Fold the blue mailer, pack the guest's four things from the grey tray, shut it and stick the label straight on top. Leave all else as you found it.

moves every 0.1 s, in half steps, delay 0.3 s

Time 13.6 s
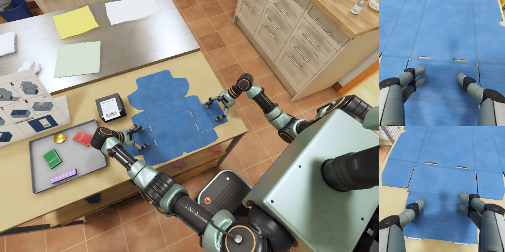C567 R535720365446580474446491584066t500457645i512540646m488540646e622696329 L446721325548581533545509411060t500537644i512460646m488459646e481668258

R515514568504474499500t500509500i500494500m500495500 L570518492501474498500t500513502
R512514565504474499500t500509500 L569518491501476498500t500514502m500502500
R509512558504476499500t500508500i500497500 L564518492501478498500t500516502
R508502539t500506500i500501500m500496500 L545508493501484498500t500517502m500502501
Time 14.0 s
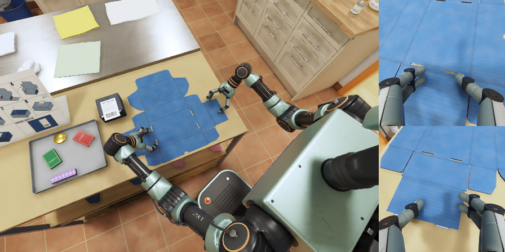C567 R538721377451580466434492574066t500456645i512539646m488540646e620691342 L457721324541582541560510420057t500534644i512460646m488459646e492683248

R506486518502496501500t500504500m500499500 L524494496t500518502
R503452505t500501500i500503500 L511462499t500516501
R502422499t500497500i500503500m500502500 L507428498m500499500
R503436495t500496500i500504500m500503500 L503436495t500495499
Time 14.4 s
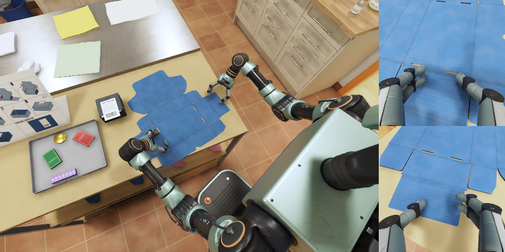C567 R539721388457581459423491563057t500461645i512535646m488537646e615686352 L468720322535581547571509430060t500538645i512460646m488461646e502691241

R503470495 L503470495t500490499
R501494498 Lt500490499
Lt500494500
Lt500497500
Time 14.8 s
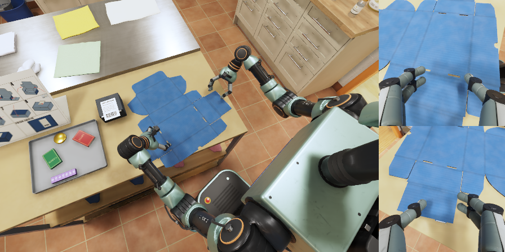C567 R540710389457581460423490563060t500461645i512538646m488538646e616684355 L469711323535581547572509431074t500552646i512460646m488460647e501690241

hold
R497500489500504500500t500492500i500507500m500508500 L497502497500502500500t500507500i500491500m500492500
R485508469498514499500t500484500i500516500m500516500 L487512495500504500500t500516500i500483500m500483500
R477514455499522498500t500479500i500521500m500522500 L479518494498506499500t500521500i500479500m500479500
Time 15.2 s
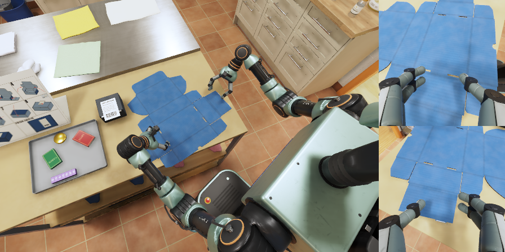C567 R540709389457581460423490563063t500459645i512540646m488539646e616684355 L469710323535581547572509431065t500542645i512460646m488460647e501690242

R473518447499524498500t500484500 L474520495499508498500t500515500
R472516449498524499500t500490500m500509500 L474520495499508498500t500509500m500492499
R472516449498524499500m500503500 L476520496499508498500
R473516452498524499500 L480518497
